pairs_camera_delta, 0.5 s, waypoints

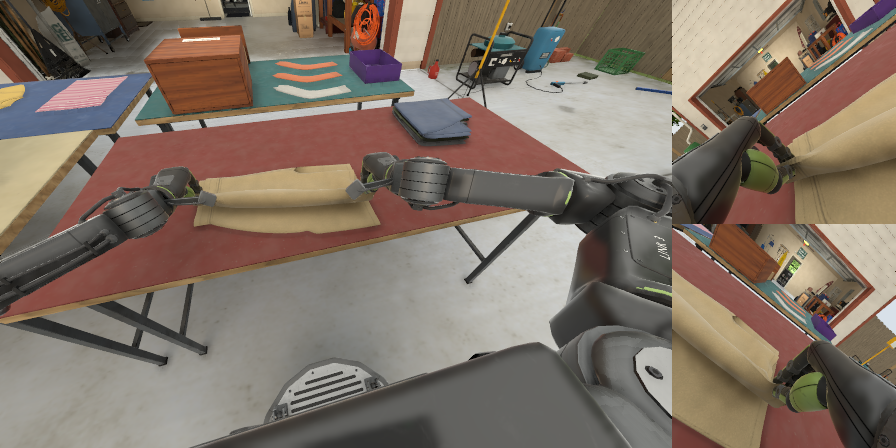R 78 -92 560, -9 35 93, -23 -92 32, 0, tips 17 40 125, 22 54 127, 4 48 125, -12 47 122, -27 49 109. L -361 -77 584, -12 21 97, 22 96 -18, 2, tips 15 -36 124, 22 -53 126, 9 -53 126, -12 -47 122, -28 -49 109. Base. Head -14 50. Camera 1243, 0 -64 -77

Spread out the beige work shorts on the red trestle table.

R: position x=-10 y=-67 z=-16 rotation rx=-1.1 ry=+0.4 rz=-0.3 thumb thumb_x=+5 thumb_y=+43 thumb_z=-27 index index_x=-5 index_y=-30 index_z=-15 middle middle_x=+2 middle_y=-12 middle_z=-7 ring ring_x=+0 ring_y=+0 ring_z=+0 little little_x=-1 little_y=+0 little_z=+0 | L: position x=-6 y=-37 z=-11 rotation rx=-3.3 ry=+0.9 rz=-0.6 grip=-2 thumb thumb_x=+6 thumb_y=-44 thumb_z=-26 index index_x=-4 index_y=+29 index_z=-15 middle middle_x=-4 middle_y=+14 middle_z=-7 ring ring_x=+0 ring_y=+0 ring_z=+0 little little_x=+1 little_y=-1 little_z=+0 | base forward=+0 left=+0 turn_left=+0.0
